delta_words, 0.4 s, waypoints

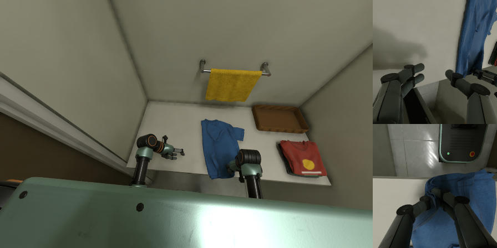R 266 755 168, 0 100 0, -100 0 1, 0, tips 0 -5 146, 12 2 147, -12 6 148. L -46 718 245, 58 82 2, 82 -58 3, 41, tips 0 29 145, 12 -28 147, -12 -29 146. Base. Head 5 57. Camera 790, 0 84 54, 100 0 0

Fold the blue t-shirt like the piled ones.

R left 2 up 1 near 1 tipleft 2t500527482i500480488m500477487 L right 0 close 1t500500500i500500500m500500500 B500500500
